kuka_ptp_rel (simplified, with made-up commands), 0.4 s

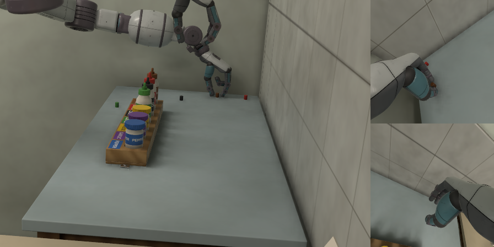R joints 120 23 -81 98 60 -88 71, 778 68 337, 0 0 -100, 100 3 0, 46, tips 21 24 153, 34 91 154, 9 91 154. L joints 68 67 -42 58 81 -46 -12, 768 779 21, 3 1 -100, -99 -11 -3, 10, tips 21 -37 153, 23 -79 155, 9 -55 93. Torso joints 456. Base. Camera 1040 -1432 554, -17 94 -29, 98 20 7

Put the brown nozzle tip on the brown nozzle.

R: GRIP(46.2)
L: GRIP(0.0)
L: SET_thumb({thumb_x 0.1, thumb_y -3.2, thumb_z 0.1})
L: SET_index({index_x 0.3, index_y 4.8, index_z 0.1})
